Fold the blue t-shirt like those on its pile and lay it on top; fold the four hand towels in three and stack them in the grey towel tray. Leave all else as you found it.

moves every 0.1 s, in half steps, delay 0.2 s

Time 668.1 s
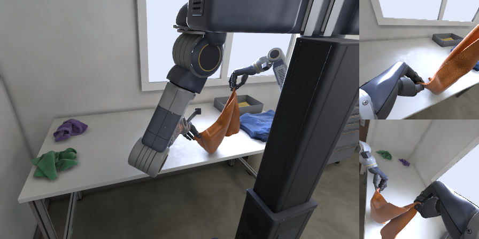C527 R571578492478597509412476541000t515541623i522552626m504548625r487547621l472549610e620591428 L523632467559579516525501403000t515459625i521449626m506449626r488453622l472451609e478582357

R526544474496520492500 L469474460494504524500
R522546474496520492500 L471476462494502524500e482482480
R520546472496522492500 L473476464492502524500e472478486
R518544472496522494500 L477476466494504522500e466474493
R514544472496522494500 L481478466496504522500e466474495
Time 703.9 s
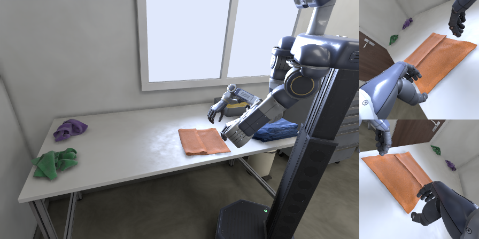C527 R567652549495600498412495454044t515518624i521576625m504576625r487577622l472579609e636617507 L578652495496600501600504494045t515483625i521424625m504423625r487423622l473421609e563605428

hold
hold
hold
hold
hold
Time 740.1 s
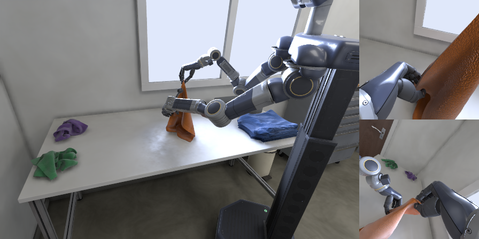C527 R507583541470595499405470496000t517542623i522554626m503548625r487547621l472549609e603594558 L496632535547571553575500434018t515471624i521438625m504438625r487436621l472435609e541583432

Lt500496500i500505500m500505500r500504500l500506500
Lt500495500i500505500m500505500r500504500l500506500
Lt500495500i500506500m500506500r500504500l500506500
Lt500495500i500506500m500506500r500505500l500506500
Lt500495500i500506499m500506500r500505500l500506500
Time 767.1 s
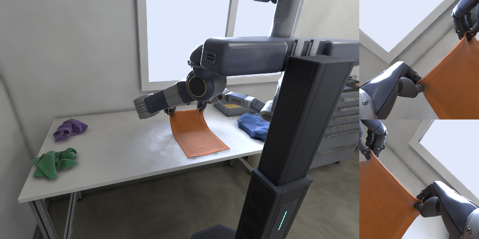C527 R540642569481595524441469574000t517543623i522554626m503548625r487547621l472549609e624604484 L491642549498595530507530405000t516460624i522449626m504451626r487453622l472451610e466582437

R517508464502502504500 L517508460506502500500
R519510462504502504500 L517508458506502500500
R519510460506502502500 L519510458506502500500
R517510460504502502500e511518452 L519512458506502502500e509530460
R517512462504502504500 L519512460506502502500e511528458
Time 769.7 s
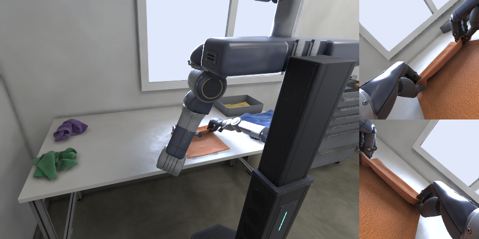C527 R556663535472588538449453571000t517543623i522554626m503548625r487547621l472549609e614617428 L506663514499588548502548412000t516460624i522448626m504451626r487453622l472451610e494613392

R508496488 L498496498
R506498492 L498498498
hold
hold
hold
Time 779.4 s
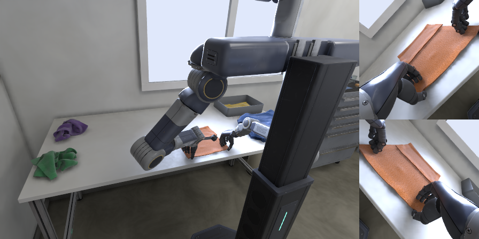C527 R573667495498600504440496580029t515523624i521568625m504567625r488566621l472571610e615607401 L520667474500600505510505401030t515478625i521433625m504433625r488434621l472432609e474600386

R498508504t500505500i501496501m500496501r500495500l500494500 L498504506t500494499i500504500m500505500r500505500l500505500
R498508504t500506500i501496501m500496501r500495500l500494500 L498504506t500493499i500504500m500505500r500505500l500505500
R498508504t500507499i500495500m500495500r500495500l500494500 L500506506t500494500i500504500m500505500r500505500l500505500
R498506504t500506500i500494500m500495500r500495500l500494500 L500506506i500504500m500505500r500505500l501505500
R498506502t500505500i500495500m500496500r500495500l500494500 L500504504t500496500i500503500m500504500r500505500l501505500
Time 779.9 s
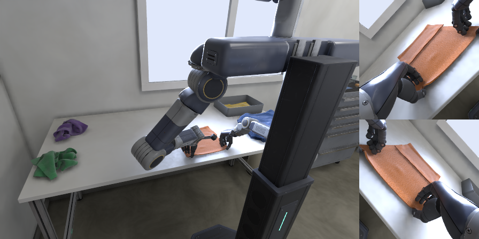C527 R572667496498600504440495580016t515529625i521560626m504560625r488558622l472562610e615608403 L520667476500600505510505401016t515471624i521440625m504441625r488442622l472440609e474601387

R500508502t500505500i500495500m500496500r500495500l500494499 L500506502t500493499i500504500m500504500r500505500l500505500
Rt499506500i500494500m500496501r500495500l500494499 L500506502t500493499i500504500m500504500r500505500l500505500
Rt499507499i500494499m500496500r500495500l500494500 Lt500493499i500504500m500504500r500505500l500505500
Rt499508499i500493498m500495500r500496500 Lt500495500i500505500m500505500r500504500l500504500
Rt500512497i500493498m500497499 Lt500498500i500506500m500505500
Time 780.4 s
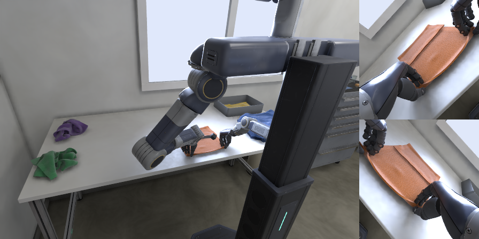C527 R571667497497600504440495580006t516533625i521553626m504554626r488550622l472552609e615608404 L520667477500600505510505401007t515468625i521445625m504446625r488450622l472448609e474601388

Rt502529488i499485494m500493496 Li500506499m500505500
Rt505543477i497477488m501488493 Lt501493499m500501500
Rt505545474i495475487m501487494 Lt503476492i499511495m501505497
Rm501488494 Lt505461483i498519491m501509495
Lt508452473i498524487m501513493
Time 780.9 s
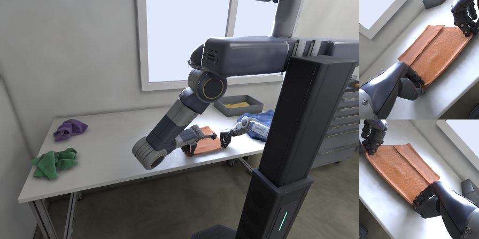C527 R571667497497600504440495580000t516538624i523550626m504551624r488547622l472549609e615608404 L520667477500600505510505401004t514468626i521448626m504450626r488453622l472451609e475601388

Ri496474486 L498506498
Rt506543474i496473485m503490495
hold
R502502502 L498502500
R500494504m503489495 L496494504498500500500
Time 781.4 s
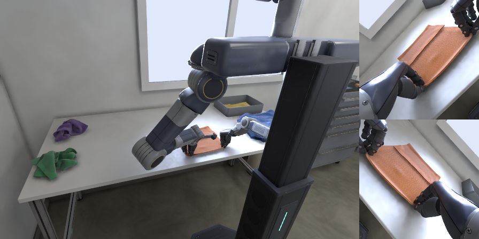C527 R571667497497600503440496580000t515540624i522551626m502549624r488547622l472549609e615608403 L520667477500600505510505401000t514464625i521449626m506451625r488453622l472451609e474601388

R498484508498502498500 L496482508496500500500
R498470512m502489494 L496470512496500500500
R496462516498500498500 L494464514496500500500t508454473i497526487m499512493
R492462518496500498500 L492462518494500500500
R490462524496500496500 L492462522494500502500m500513493
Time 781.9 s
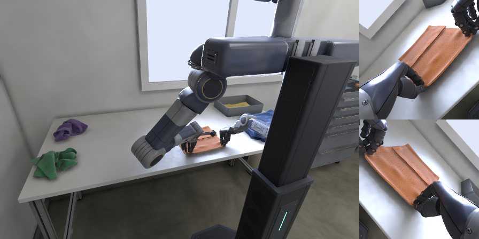C527 R570662499499600502440498580000t515541624i522551626m506548625r488547622l472549609e614610407 L519662479500600502510502401000t514464625i521449626m506451625r488453622l472451609e473601390

R490464528496500496500 L492462526496500500500t508452472i496526486
R489466532496500498500 L490466528496500500500
R489470532496500498500 L488470530494500500500m502513493
R489476534494500496500 L489476532494500500500
R487480536 L487482534494500500500
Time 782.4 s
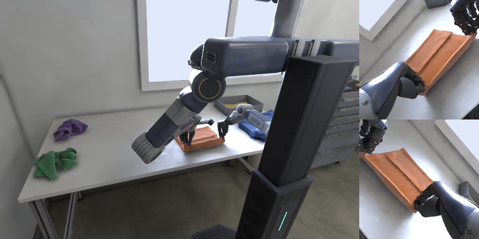C527 R567652507502600498440503580000t516541624i522551626m506548625r488547622l472549609e617615421 L516652486500600497511497401000t514464625i522450625m504453625r488453622l472451609e473601398

R485484538496500498500 L487484536496500500500t507451472
R485488540496500496500 L485486538496500500500
R483490540494500496500 L485490538494500500500
R483492540494500498500 L485492540494500498500
R483494542496500498500 L485494540496500500500
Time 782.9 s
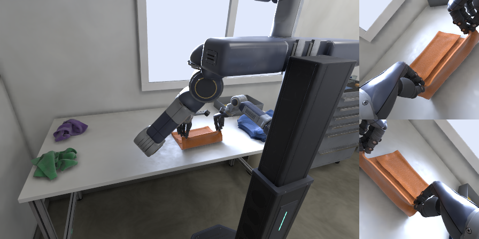C527 R563648517506600493441509580000t516541624i522551626m506548625r488547622l472549609e621618444 L512648496500600491510491401000t514464625i522450626m504453625r488453622l472451609e472601409

R485498542496500496500 L487498538496500500500
R485504540496500496500 L487504538494500500500
R485510540496500498500 L485510538494500500500
R485514538496500498500 L485514538494500500500
R485518538496500496500t506542474 L487518536494500498500
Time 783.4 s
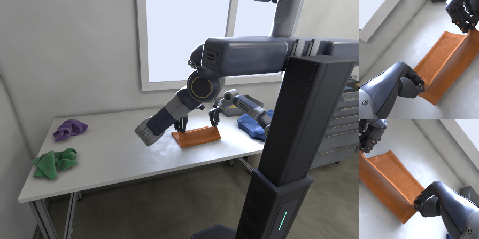C527 R558648529509599488441515579000t516541624i522551626m506549625r488547622l472549609e621615462 L508648507501599485510485402000t514464625i522450626m504453625r488453622l472451609e471597421

R485520538496500496500e495478554 L487520534496500498500
R485522536496500498500 L487522534496500500500
R489524532496500498500 L487522532496500500500
R488526530496500498500 L488524530496500500500e507484538
R488526530498500498500 L488526526496500500500
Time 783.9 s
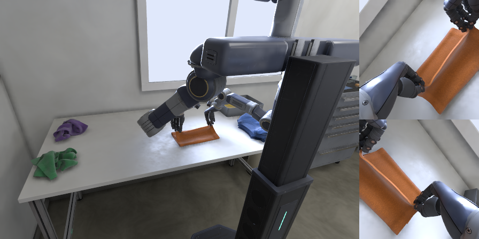C527 R554654540512598483441521578000t516541624i522551626m506549625r488547622l472549609e619609476 L503654517502598479510479403000t514464625i522450626m504453625r488453622l472451609e473594431

R488528526498500498500 L490528524496500500500
R492526520498500498500 L492526520
R496520514 L494520514498500500500
R498512508500500500500 L496512506
hold
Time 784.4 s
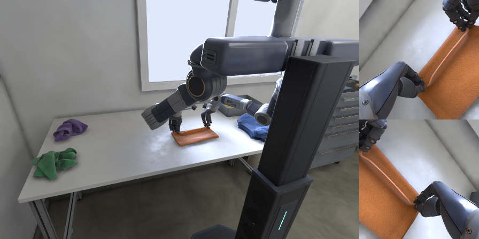C527 R551661547515597480442525578000t516541624i522551626m506549625r488547622l472549609e615605482 L501661524502597475510475404000t514464626i522450626m504453625r488453622l472451609e476591438

hold
hold
L500500504
R502498500 L500498508
R504498502 L500496510
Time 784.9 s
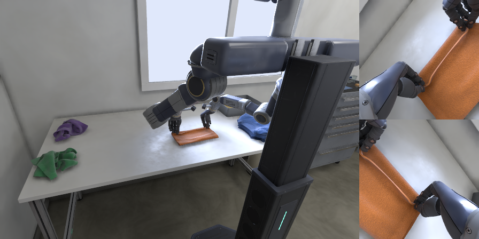C527 R550662548514597480442525578000t516541624i522551626m506549625r488547622l472549609e614605483 L500662525502597475510475404000t514464626i522450626m504453625r488453622l472451609e476591439

R504496502 L500496510
R504496500 L498496510
L498496508
R502498498 L500498504
hold
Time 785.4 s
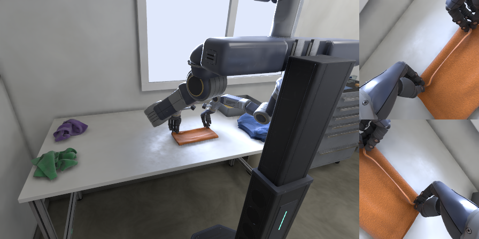C527 R551662548514597480442525578000t516541624i522551626m506549625r488547622l472549609e614605483 L500662528502597475510475404000t514464626i522450626m504453625r488453622l472451609e477590442

hold
L500498498
Rt506541475i496473486 Lt507452473m502512493
Rt503527486i498485493m498498497r499508501l498507501 Lt505466484i498514493m501502497r499492501l498493501
Rt500498498i499508500m499517501r499520502l497519502 Lt502495496i500489501m500487500r499479502l498481502
Rt498476501i498525500m499527501r499532501l499526501 Lt501519499i500472501m500471500r499469501l499474501
Rt498470501i496526500m500523500r500521500l502524499 Lt501526500i501473499m500475500r501481499l502476499
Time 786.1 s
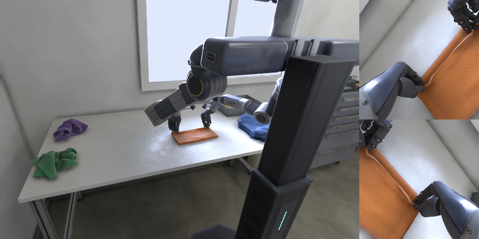C527 R551662548514597480442525578000t517542623i526552626m504554625r487556623l470557611e614605483 L500662529502597475510475404001t514462625i520447626m504447625r487444623l470443611e477590442

Ri497521499m499516499r501509498 Lm501483499r501491498
Rt500491499i498508499m500507499r501504498l502507498 Lt500509500i500494499m501493500r501495499l502493498
Rt500499500m500503500
Lt500499500m500499500
hold
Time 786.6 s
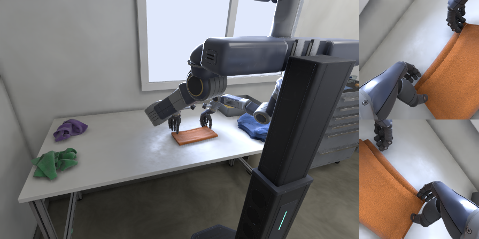C527 R551662548514597480442525578051t515514624i521580625m504579625r487579621l472581609e614605483 L500662529502597475510475404051t515487625i521420625m504421625r488421622l473418609e477590442

hold
R500498502 L500498502
R498498504 L498498504
R498498506 L498498506
R498500506 L498500506
R498500506 L498500504
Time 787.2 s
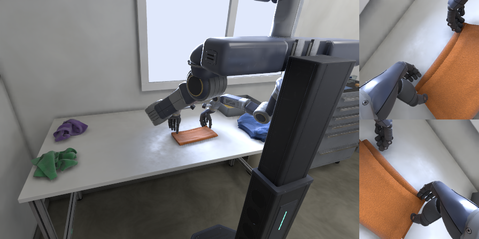C527 R551662550514597480442525578050t515514625i520580625m504579625r487580621l473582609e614604484 L499662530502597475510475404051t515486625i521420625m504420625r488420622l473418609e478589443

R498498504 L498498504
R498498504 L498498506
R498498506 L498496506
R498494508500500498500 L496492508
R496488510 L496490510
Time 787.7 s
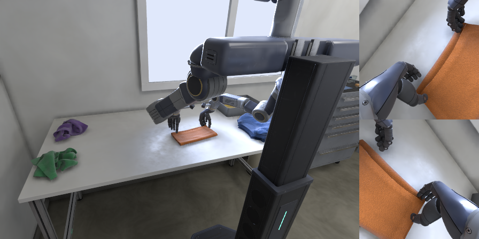C527 R550662552514597480442525578050t515514625i520580625m504579625r487580621l473582609e613603486 L498662532502597475510475404051t515486625i521420625m504420625r488420622l473418609e479589445

R496486510 L498488510
R496488510 L496488510
R496488510 L496486510
R496486510 L496486508
R498492506 L498492504
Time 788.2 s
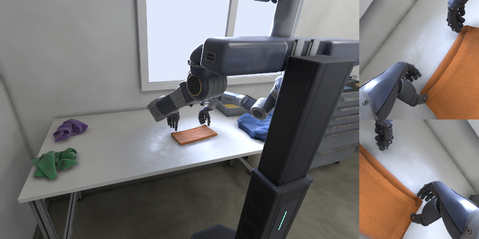C527 R549659555515597480442525578050t515514625i520580625m504579625r487580621l473582609e611600489 L497659535502597475510475404051t515486625i521420625m504420625r488420622l473418609e480587448

hold
hold
hold
R494498496502496504500 L504498492504498500500
R488498496506490506500 L508500486506496500500
R482500494508486508500 L512502482510494502500
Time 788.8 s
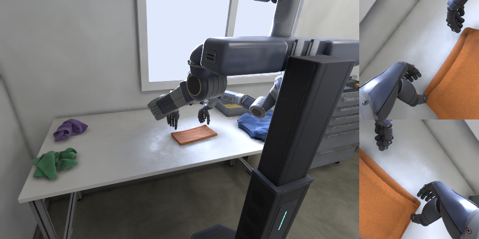C527 R548658556515597480442525577050t515514625i520580625m504579625r487580621l473582609e610600489 L497658536502597475510475404051t515486625i521420625m504420625r488420622l473418609e479587448

R480502492510482508500 L514502480514492502500e486514472
R484504494512480510500 L514504482514492502500e490516470
R490504496510480510500 L510506486514492502500e498520474
R496510496506488508500 L508514492
R498516496 L504518496
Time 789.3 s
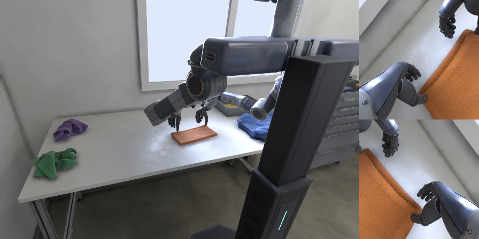C527 R543659556510599491429513569050t515514625i520580625m504579625r487580621l473582609e612602487 L500659532502599486517486402051t515486625i521420625m504420625r488420622l473418609e477592439

R500518498 L500516498502500500500
R500516498 L500514498
L500508498500500500500
hold
R502498498
